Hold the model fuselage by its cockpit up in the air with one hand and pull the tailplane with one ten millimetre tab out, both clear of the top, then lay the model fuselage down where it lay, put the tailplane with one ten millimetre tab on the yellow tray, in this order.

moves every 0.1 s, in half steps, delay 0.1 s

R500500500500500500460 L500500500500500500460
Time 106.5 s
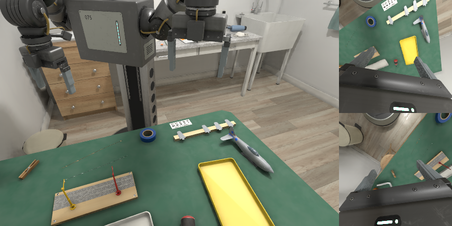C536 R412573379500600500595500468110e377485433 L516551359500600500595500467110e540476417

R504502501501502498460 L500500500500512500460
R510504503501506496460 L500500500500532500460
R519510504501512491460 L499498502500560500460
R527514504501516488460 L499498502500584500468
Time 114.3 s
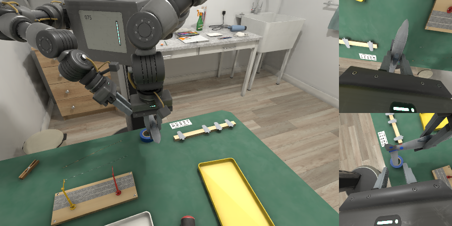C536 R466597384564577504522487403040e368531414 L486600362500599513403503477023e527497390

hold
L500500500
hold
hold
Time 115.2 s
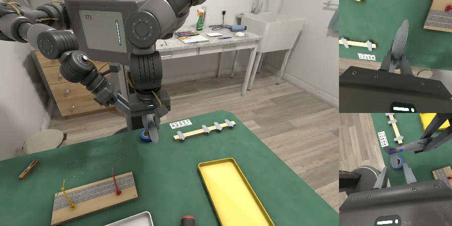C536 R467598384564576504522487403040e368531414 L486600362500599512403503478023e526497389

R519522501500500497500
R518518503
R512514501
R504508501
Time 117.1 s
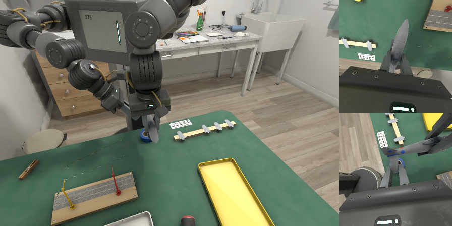C536 R471604384565576505522487403018e372536413 L486600362500599512403503478023e526497389

hold
R494500498
R490500497
R485500497
R483500496
R481500496
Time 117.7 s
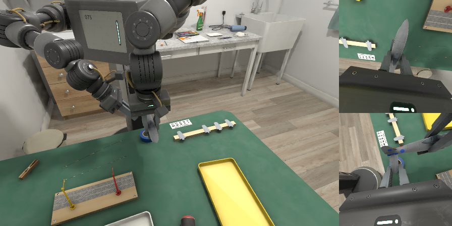C536 R469604384565575505522487403018e371536413 L486600362500599512403503477023e526497389

R481500496
R485500497
hold
hold
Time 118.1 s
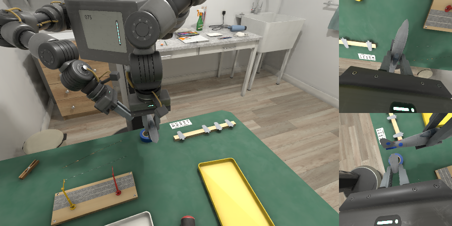C536 R466604383565576505522487403018e368536413 L486600362500599512403503478023e526497389

hold
L527500500502498501500
R503498500500504500500 L556502498503496502500
R508498499501506498500 L581504496503494502500
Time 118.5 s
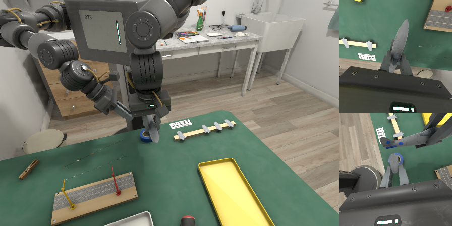C536 R466604383565576505522487403018e368536413 L488600362500599513403503477023e527497390

R512496496501508498500 L592504494503492502500
R513496495502510497500 L597504495503492502500
R513496495503512495500 L597504495503492502500
R515496493503514495500 L599504495504494501500
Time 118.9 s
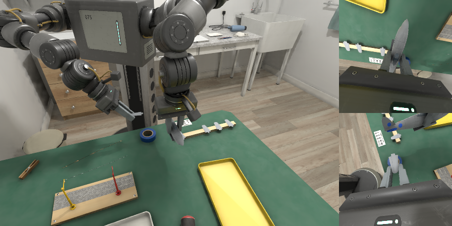C536 R468603382566575502517488402018e368537413 L506601361497599515404501472023e540499395

R516492494503514495500 L598504493504494501500
R516494494503514495500 L598504493503492502500
R516494494502514494500 L598504496503492502500
R517494493502514494500 L597504495504492501500
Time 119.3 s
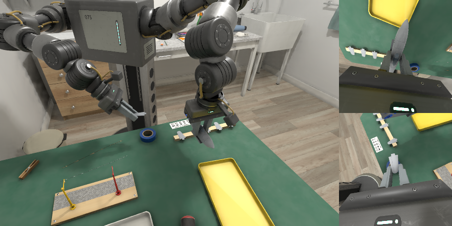C536 R471602381569573498508490401018e369539413 L524602360494598518405500468023e549502400

R517494493503514495500 L597504495504492501500
R517494493505514493500 L597504495504492501500
R516494494505514493500 L595506494503494502500
R518494496505514493500 L592512494503494502500
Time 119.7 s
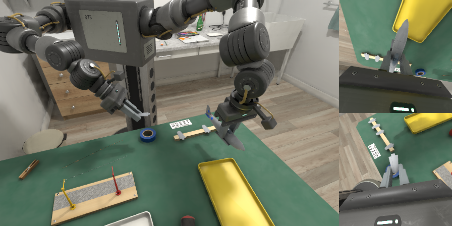C536 R474601379571570492497492400018e370541413 L544603359491598520407499463023e553505402

R516494494503512495500 L584518496503494500500
R513496495502512494500 L571528497503494500500
R512496496502510494500 L557538496503496500500
R510496497503508495500 L536546498
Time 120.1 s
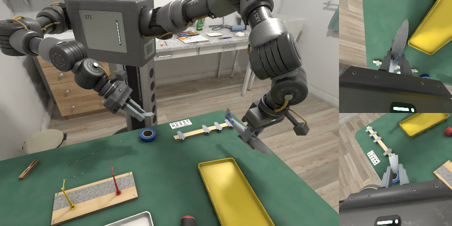C536 R478600378573567488488495401018e371543413 L563606357489597522409499458023e553511399

R508496496502508497500 L520550499500498500500
R507496497502506497500 L507550500
R506496499502504497500 L503546500
R504498498501504498500 L500540500
